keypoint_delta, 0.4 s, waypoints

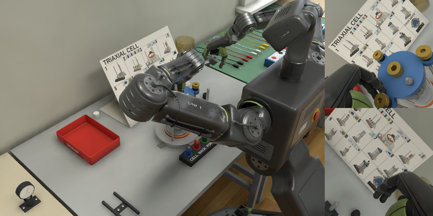R 226 764 1280, 1 100 -1, -91 2 42, 38, tips 15 20 125, 23 73 125, 6 74 125, -10 40 66, -22 39 60. L 47 736 997, -1 100 -4, 53 -3 -85, 19, tips 16 -29 125, 24 -63 126, 6 -63 125, -10 -43 56, -22 -42 51. Base. Camera 965, 0 62 79, 100 -1 0

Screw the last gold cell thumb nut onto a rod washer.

R500500500504500499496500503i500500500m500501500r500500499l500500500 L502501500472501511521500493t502474491i498514495m500511495r500500500l501501501 B500500500
